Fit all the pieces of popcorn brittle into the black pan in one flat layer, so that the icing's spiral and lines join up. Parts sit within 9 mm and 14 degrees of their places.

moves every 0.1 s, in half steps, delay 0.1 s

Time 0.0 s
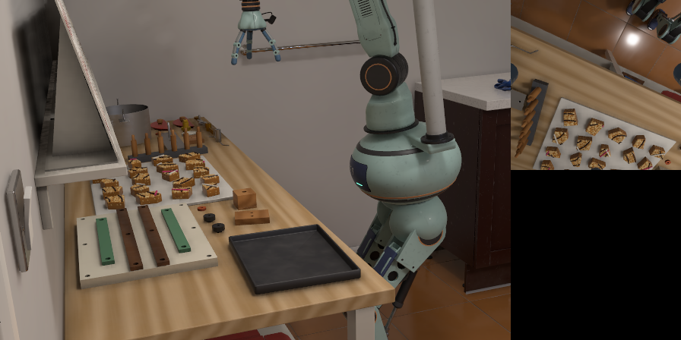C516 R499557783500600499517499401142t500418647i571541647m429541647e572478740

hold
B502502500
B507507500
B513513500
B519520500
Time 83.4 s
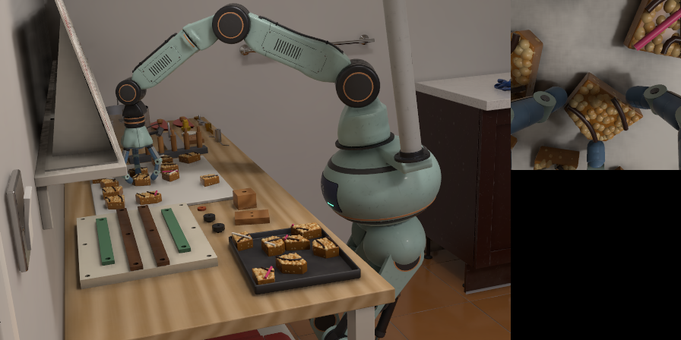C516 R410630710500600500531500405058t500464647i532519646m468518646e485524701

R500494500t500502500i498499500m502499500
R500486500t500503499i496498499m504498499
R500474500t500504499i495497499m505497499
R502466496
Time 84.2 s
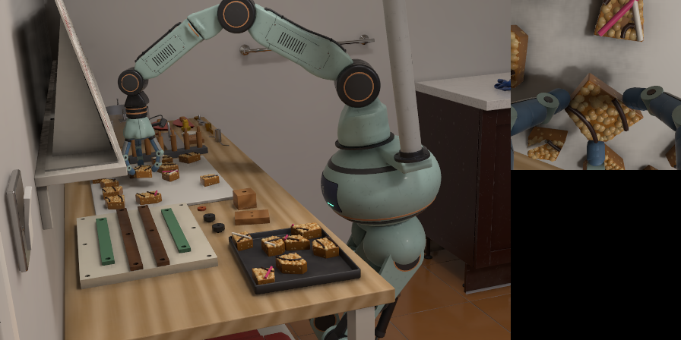C516 R415621701500600500523500403054t500466646i531518646m469518646e490515696

R552492406500524498500
R559492397500526500500
R560492394498528500500
R560494394498528498500
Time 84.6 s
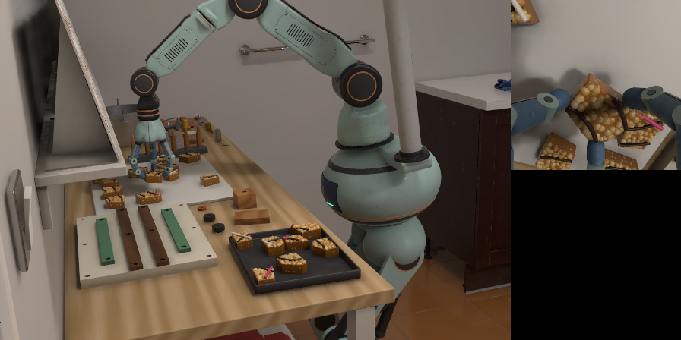C516 R428620679500600500504500400054t500466646i531518646m469518646e498506686

R560494394498528498500
R560494394500528498500
R560496394500526498500
R558498395498526500500
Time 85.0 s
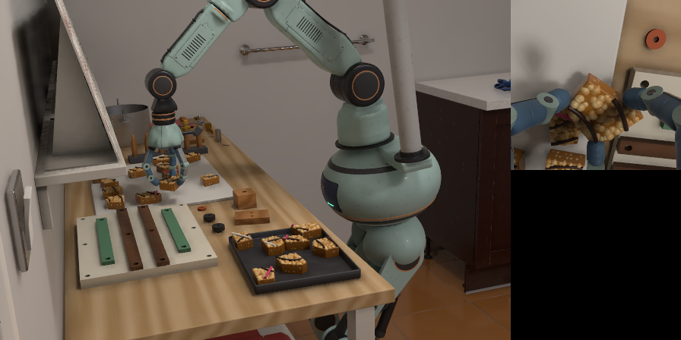C516 R441619655500600500483500402054t500466646i531518646m469518646e505501676

R560498392498528500500
R560496392498528498500
R560498394498528498500
R560498392498528498500
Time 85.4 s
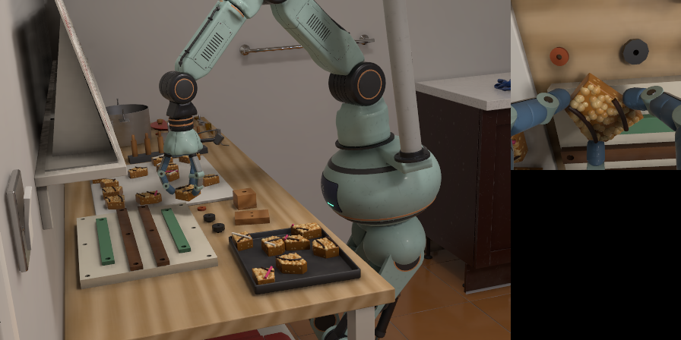C516 R455618631500600500462500408054t500466646i531518646m469518646e511499666

R560498394498528498500
R560498392500528500500
R560498392500528500500
R560500394498526498500
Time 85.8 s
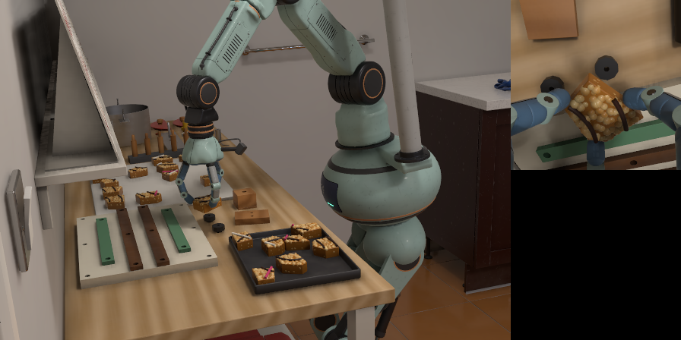C516 R468618608500600501443500418054t500466646i531518646m469518646e516501655

R562500394498526498500
R560500394498528500500
R560500394498528500500
R558500395498528500500
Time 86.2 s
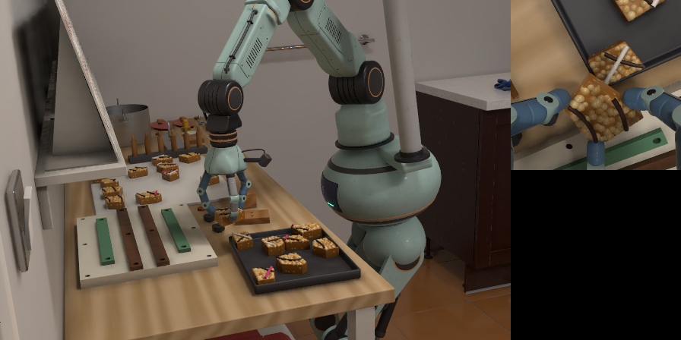C516 R482618585500600500427500432054t500466646i531518646m469518646e521505643

R560502394498528498500
R562502394498528498500
R560502394498528500500
R559504397498526500500
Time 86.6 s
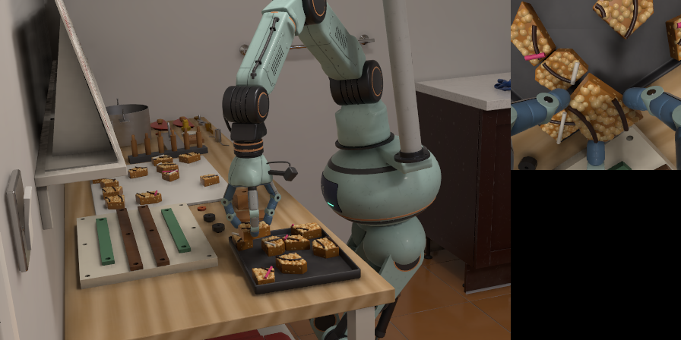C516 R495618561500600500414500449054t500466646i531518646m469518646e527514630

R554504405498524500500
R547504418498522500500
R539504435498518498500
R529504450498512498500
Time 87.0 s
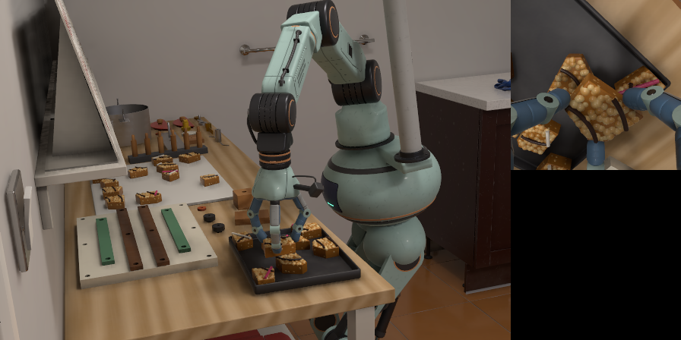C516 R506619543500600500407500464054t500466646i531518646m469518646e532525619

R520504465498508500500
R513504476500506500500
hold
R500500496498500500500
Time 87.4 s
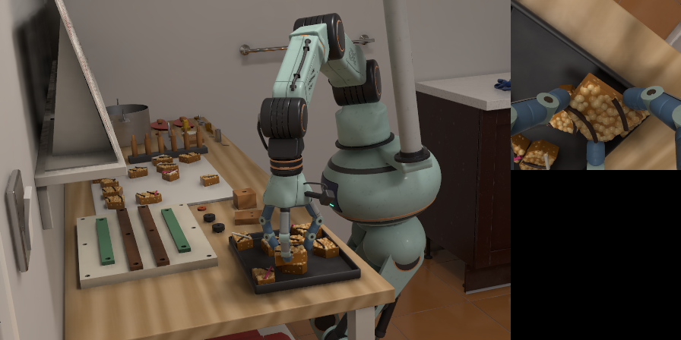C516 R509619537501600500405501469054t500466646i531518646m469518646e534531616

hold
hold
R500512502502498500500
R498524504
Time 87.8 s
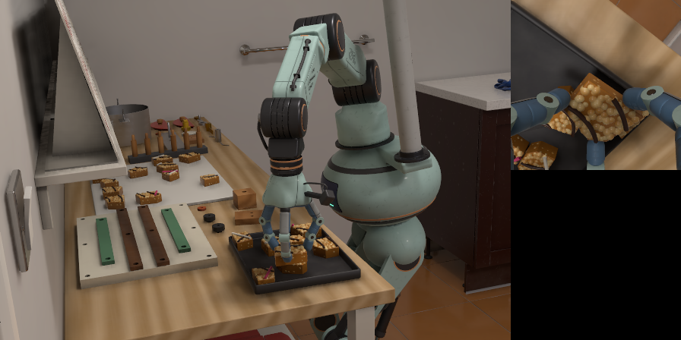C516 R509620537500600500405500468054t500466646i531518646m469518646e534531615

R498532504
R500530502
R500524500
R500518500
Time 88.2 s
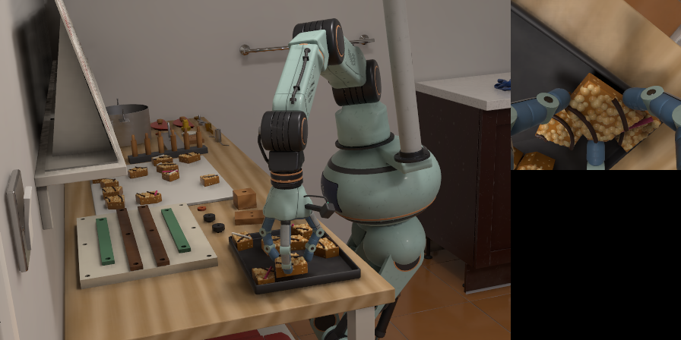C516 R509627538501600500405501468054t500466646i531518646m469518646e534534615

R500514500
R500510500
R500506500
hold
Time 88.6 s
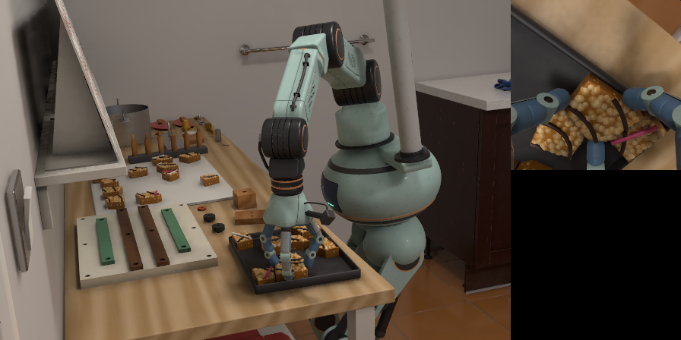C516 R509629538500600500405501468054t500466646i531518646m469518646e533535614

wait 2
Rt500501500i498499500m502499500
Rt500501500i499500500m501500500
Rt500498500i502501500m498501500
Rt500496500i504502500m496502500
Rt500496500
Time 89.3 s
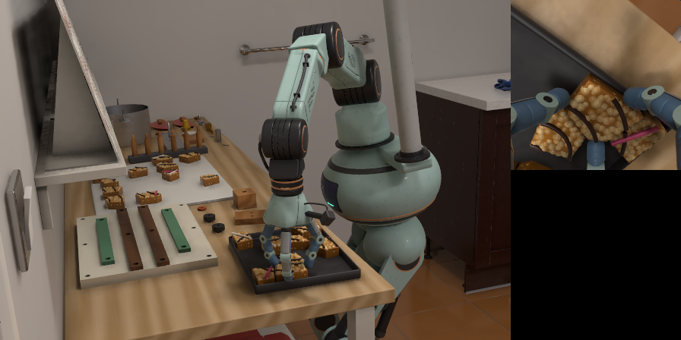C516 R509629538500600500405501468058t500464647i533519647m467519647e533535614

Rt500496500
hold
hold
R500494500
R500486500
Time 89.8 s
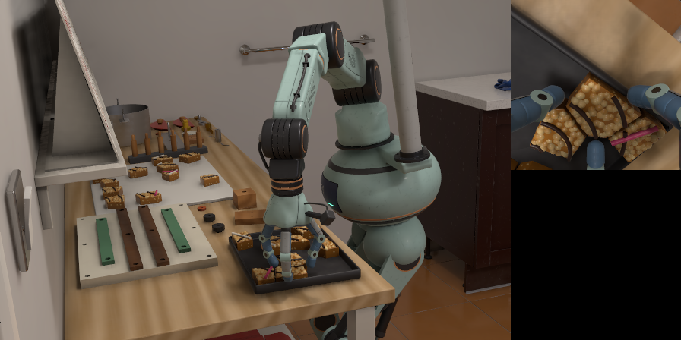C516 R509629538500600500405501468064t500460647i535520647m465520647e534534614

R493478509
R482472522
R468472540500498502500
R453476560500498504500
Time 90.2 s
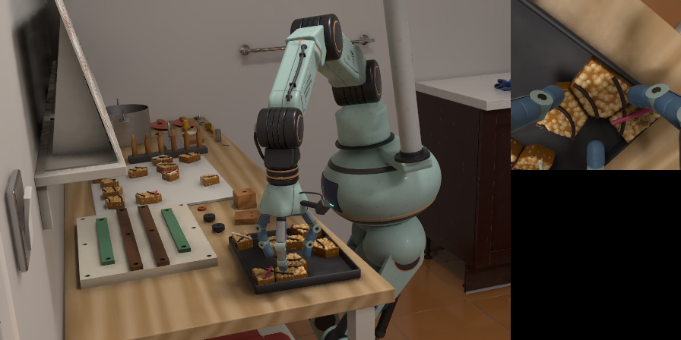C516 R505623542500600500406500467064t500460647i535520647m465520647e532528618

R439480580499500506500
R428484593499500508500
R421484600499498508500
R419486602499498508500
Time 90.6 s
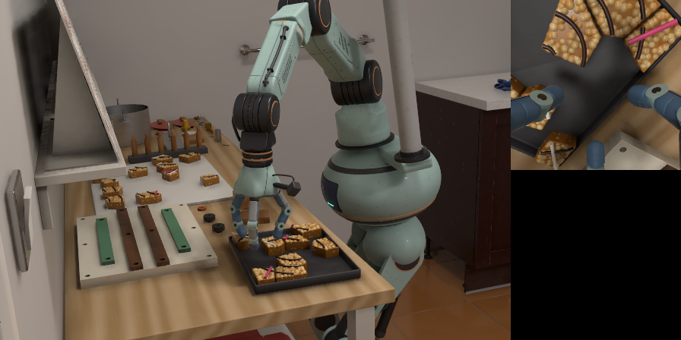C516 R490619562494600498406494466064t500460647i535520647m465520647e526514631

R421490602499498508500
R421492600499500508500
R419490602499500510500
R421492602499498510500
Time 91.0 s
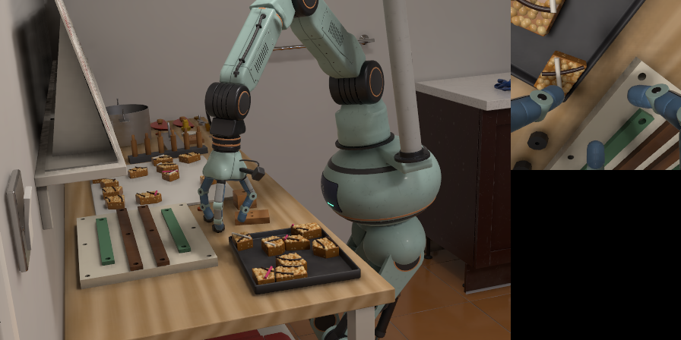C516 R472617584488599496407487466064t500460647i535520647m465520647e520505644

R421492602499498508500
R421494602499500508500
R421494602499500508500
R421496602501498508500
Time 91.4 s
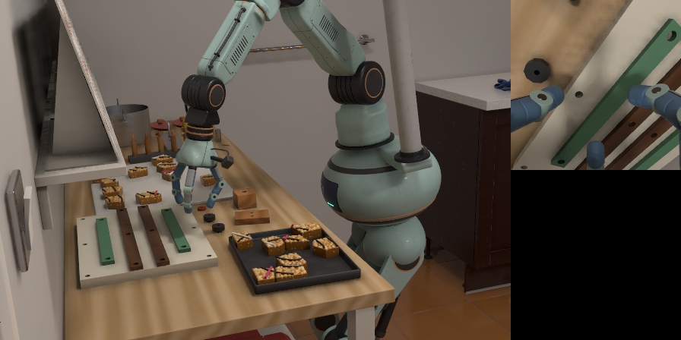C516 R454616607482598494408481465064t500460647i535520647m465520647e515501657

R421496602501498510500
R421496600499500510500
R419496602499500510500
R419498602499500508500
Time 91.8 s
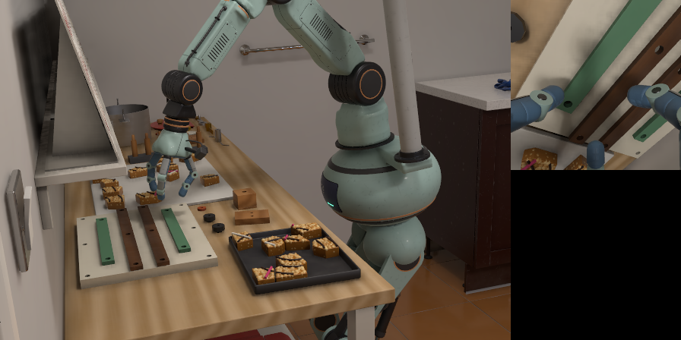C516 R436615629475597493410475464064t500460647i535520647m465520647e510500667

R421498602499500508500
R423498601499498510500
R421500602499498510500
R421502602499500508500
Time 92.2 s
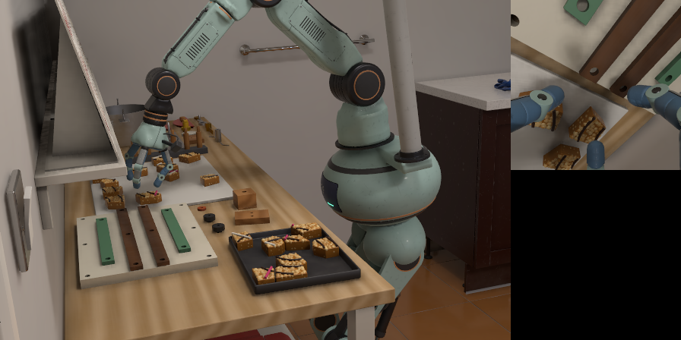C516 R418615652470595491412469464064t500460647i535520647m465520647e503503677

R421502600499500510500
R421502600499500510500
R419502604499498510500
R421504604499498510500
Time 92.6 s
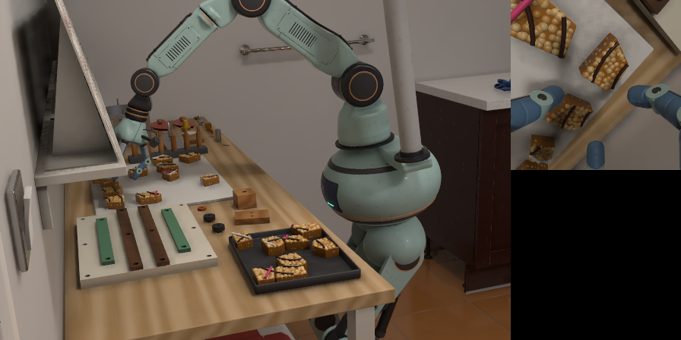C516 R400615674464593490415462463064t500460647i535520647m465520647e495509687

R427506597499500508500
R435506584499500508500
R446508571499500508500
R456508557
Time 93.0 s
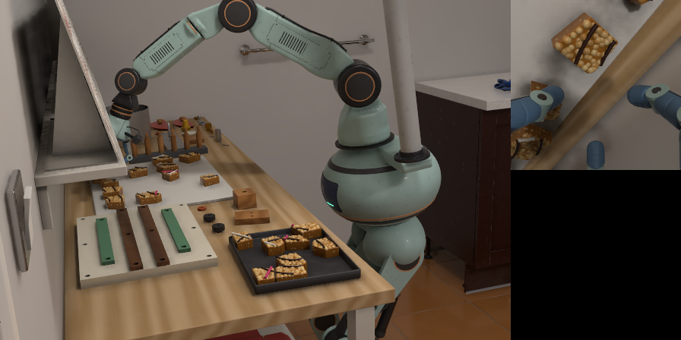C516 R385616693459590488417457463064t500460647i535520647m465520647e487519697

R470506540500500504500
R479504527500500504500
R487504514
R496502504
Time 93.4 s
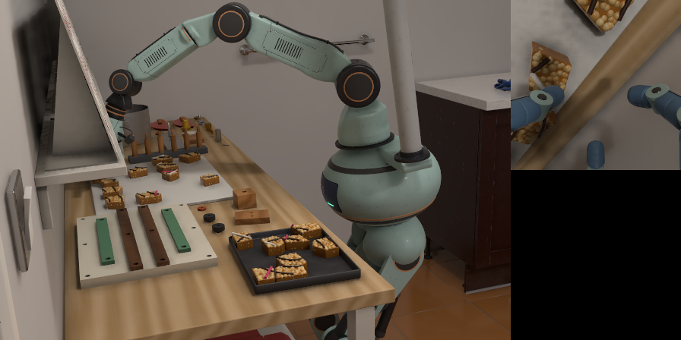C516 R380617700457590488418456463064t500460647i535520647m465520647e485524700

hold
hold
hold
R502516498
R504530496500500498500
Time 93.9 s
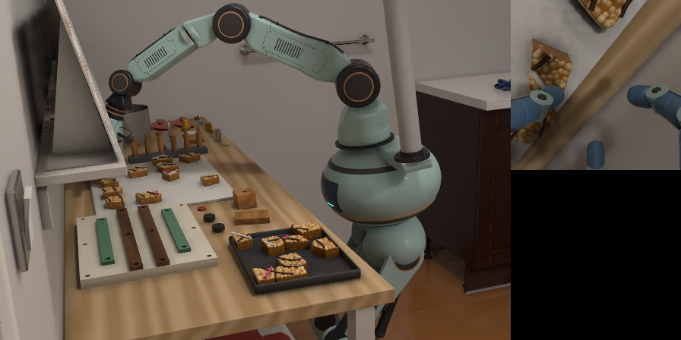C516 R380618700457589488418456463064t500460647i535520647m465520647e484524700

R502528498
R502516500500500498500
R511508505501500494500
R521506508503500490500
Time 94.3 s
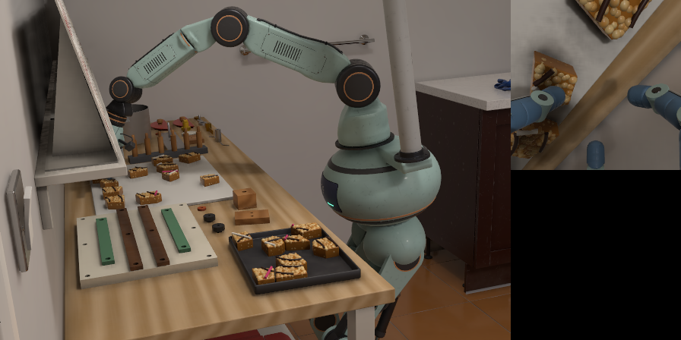C516 R381622700459590488417457463063t500462646i535520647m465520647e483526700

R529506509503500488500t500496501
R535506510504500485500
R539506510504500481500t500495501
R537506510504500481500t500495501
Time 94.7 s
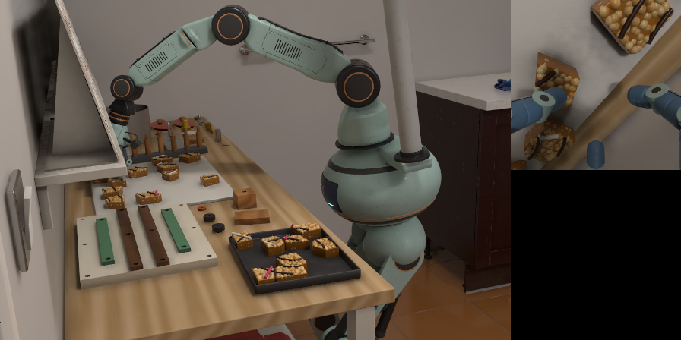C516 R388623702468594491414467462063t500462646i535520647m465520647e485524700

R531506508504500485500t500495501
R527504507505500487500
R517492504
R506482501502496496500
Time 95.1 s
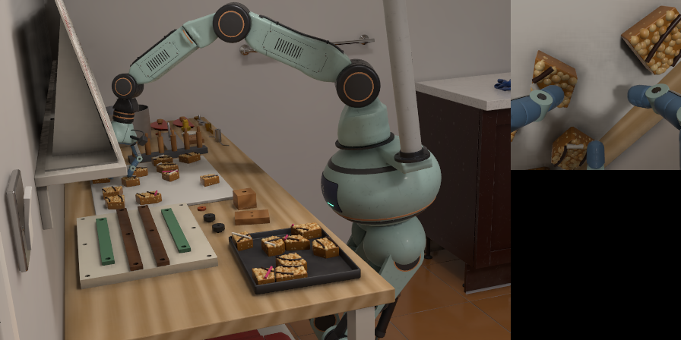C516 R395624704478597494411477461066t500458647i535520647m465520647e485523700

R511484505505474491500t500501500
R519494510509450487500t500502500
R522498514510440485500t500503499
R524498513512438483500
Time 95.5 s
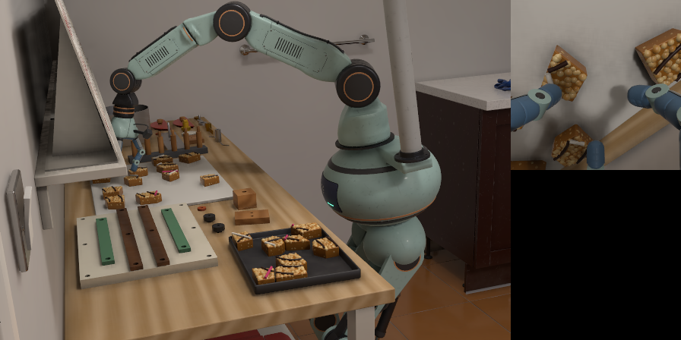C516 R398621705486599494422485439066t500458647i535520647m465520647e485524701

R523498511512440483500
R521500510512444484500
R513500507507466491500
hold
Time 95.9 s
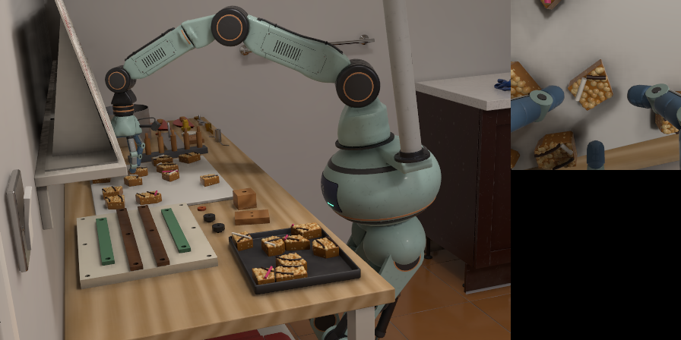C516 R403621708499600499454499411064t500460646i535520647m465520647e484526700

hold
R500500500500500500500
hold
R500502500t500504500i496498500m505498500
R502516502500502500500
R502532502500504500500t500504500i496498500m504498500
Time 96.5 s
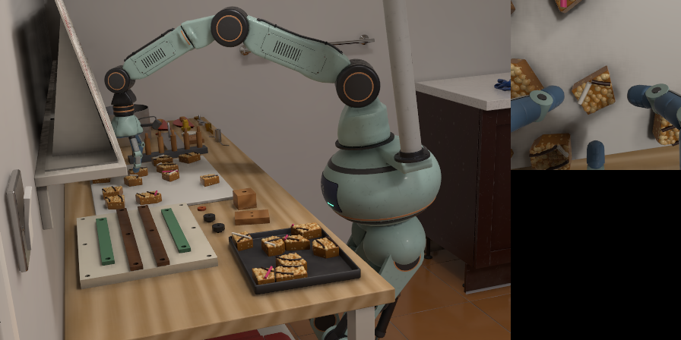C516 R403621708500600499456499410061t500462646i533519647m467519647e483527701

R502536502t500506499i492495498m508495498
R500534500t500500501i499499500m501499500
R500524500t500500501m499500500
R500514500
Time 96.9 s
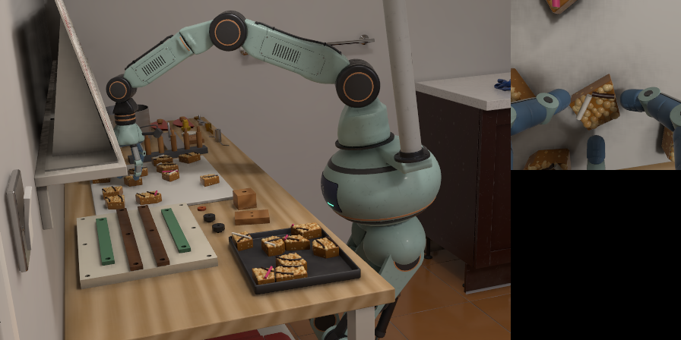C516 R404629708500600499454499411050t500465646i528516646m472516646e482530701

hold
hold
hold
Rt500506499i496498500m504498500
hold
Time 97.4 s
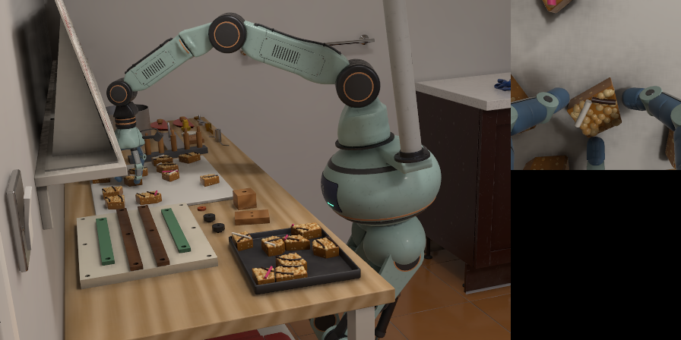C516 R404630708500600499454499411053t500466647i530517647m470517646e482530701

Rt500506500i496498500m504498500
Rt500504500i496498500m504498500
R500494500t500501499i498499499m502499499
R500484500t500502499i496498499m504498499
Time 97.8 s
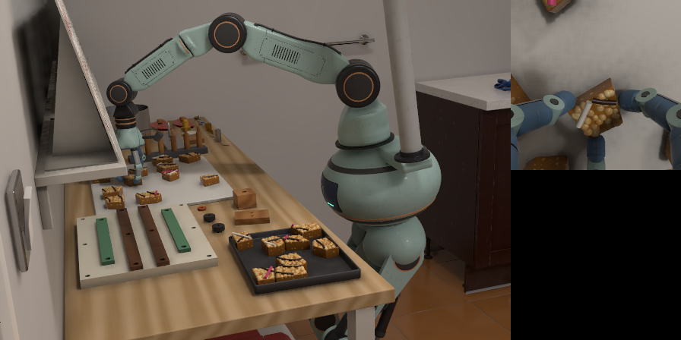C516 R404629708500600499454499411045t500471647i527515647m473516647e482530701

R500472500500502500500
R504466498500500500500t500504499i496497499m503497499
R520470478500488500500i497498499
R537480453500478500500i498498499
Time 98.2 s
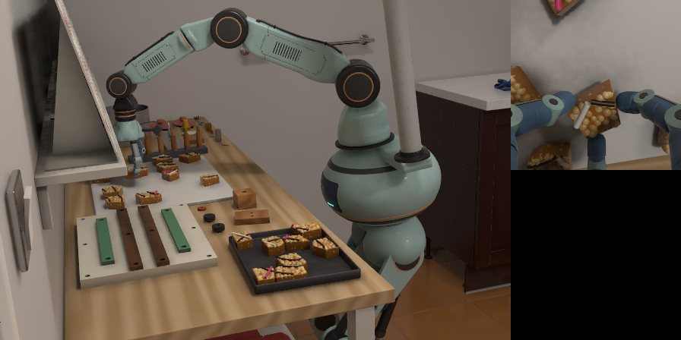C516 R405623706500600499457499410042t500471646i524514646m474515646e484525700

R551486434502470500500
R560490423502462498500
R570490409500456498500
R577490401498452498500
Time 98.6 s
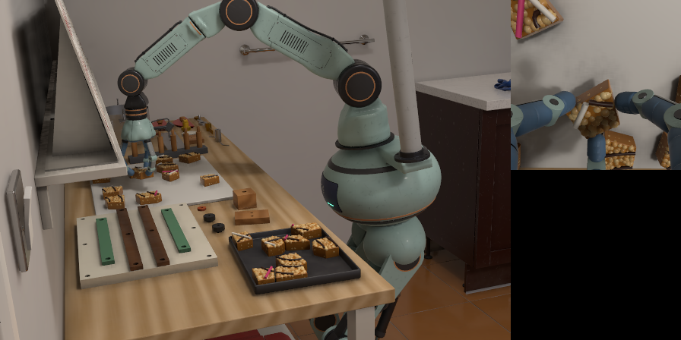C516 R419621689500600500484500401042t500471646i524514646m474515646e492512691

R581492398500452498500i499499500m502496499
R581494396500452500500
R581494396500450500500
R579496398500450498500
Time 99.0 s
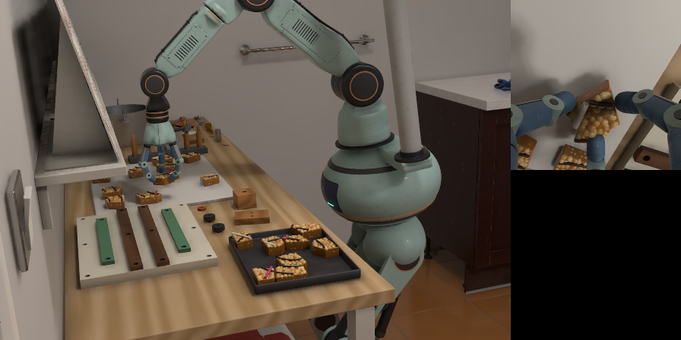C516 R437619667499600500521500402042t500471646i524514646m474515646e503502681

R581496398498450498500
R579496398498452498500
R581496398500452498500
R581498396500452498500
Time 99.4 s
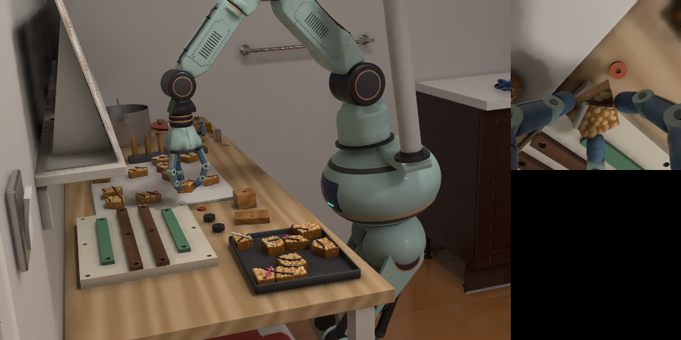C516 R455618644500600500556500417042t500471646i524514646m474515646e512497672

R579498398498452498500
R579498398498452498500
R579498398500452500500
R581498396500450500500
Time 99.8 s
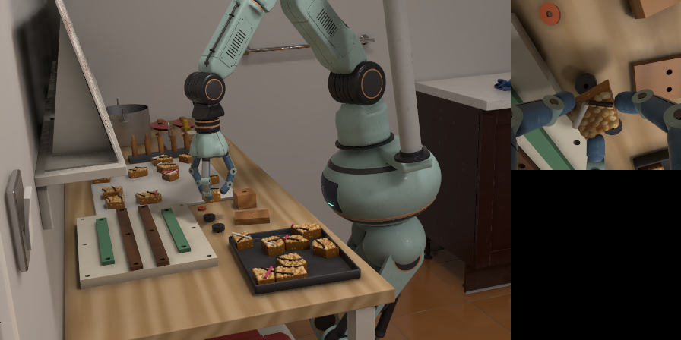C516 R472618621499600500583501444042t500471646i524514646m474515646e519495662

R581500396498450498500
R581500398498452498500
R581500398498452498500
R581500396498452498500i500499500
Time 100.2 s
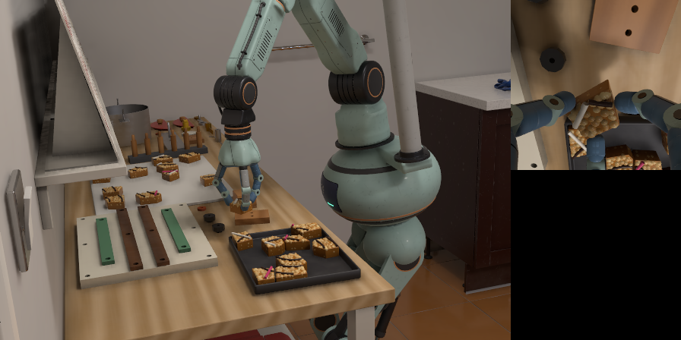C516 R491618599500600500598500479042t500471646i524514646m474515646e526496652

R581500396500452498500
R581500396500450500500
R581502398498450500500
R581502398498452498500
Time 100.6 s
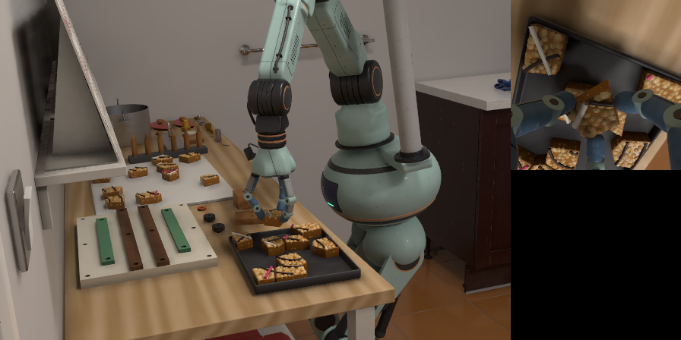C516 R509618576500600500599500517042t500471646i524513646m474515646e533501639

R579502398498452498500
R579504398498452500500
R572504409498458500500
R563504420500462498500
